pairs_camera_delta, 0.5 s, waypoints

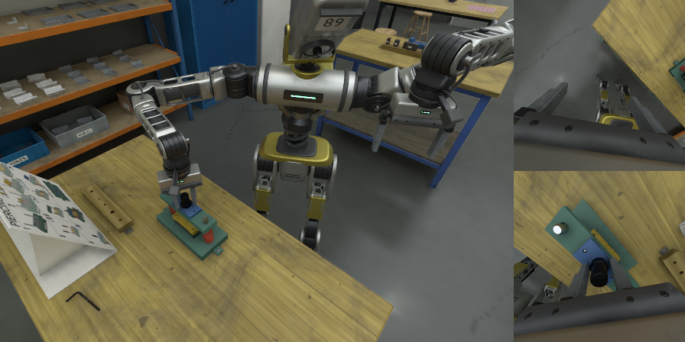R -212 92 850, -1 75 67, -94 21 -26, 39. L 328 -50 640, -1 74 67, -98 -13 13, 110. Base. Camera 776, 1 -74 -67

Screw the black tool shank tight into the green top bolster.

R: position x=+0 y=+0 z=+0 rotation rx=+0.0 ry=+0.7 rz=+0.6 grip=-39 | base forward=+0 left=+0 turn_left=+0.0
